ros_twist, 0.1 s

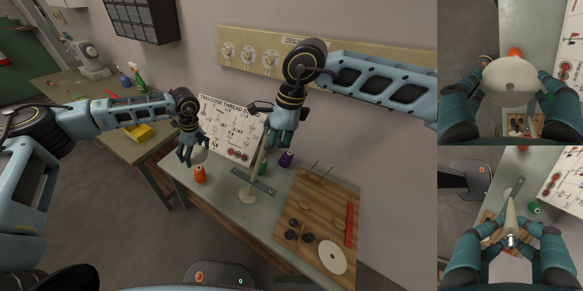R 444 -129 360, -1 1 -100, 100 -2 -1, 12, tips 19 -13 130, 19 16 131, -19 5 128, -19 -5 128. L 487 128 237, 0 0 -100, 86 -50 0, 86, tips 19 51 132, 19 -51 132, -19 -52 132, -19 51 132. Base. Camera 133 6 675, 68 5 -74, 8 -100 0

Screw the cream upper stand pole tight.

right_twist: {linear: {x: -0.030, y: 0.017, z: 0.000}, angular: {x: 0.00, y: 0.00, z: -1.87}}
right_gripper: {position: 0.000}
right_thumb: {thumb_x: 0.000, thumb_y: 0.000, thumb_z: 0.000}
right_index: {index_x: 0.000, index_y: 0.000, index_z: 0.000}
right_middle: {middle_x: 0.000, middle_y: 0.000, middle_z: 0.000}
right_ring: {ring_x: 0.000, ring_y: 0.000, ring_z: 0.000}
left_twist: {linear: {x: 0.000, y: 0.000, z: 0.000}, angular: {x: 0.00, y: 0.00, z: 0.00}}
left_gripper: {position: 0.071}
left_thumb: {thumb_x: 0.000, thumb_y: 0.000, thumb_z: 0.000}
left_index: {index_x: 0.000, index_y: 0.000, index_z: 0.000}
left_middle: {middle_x: 0.000, middle_y: 0.000, middle_z: 0.000}
left_ring: {ring_x: 0.000, ring_y: 0.000, ring_z: 0.000}
cmd_vel: {linear: {x: 0.000, y: 0.000}, angular: {z: 0.00}}
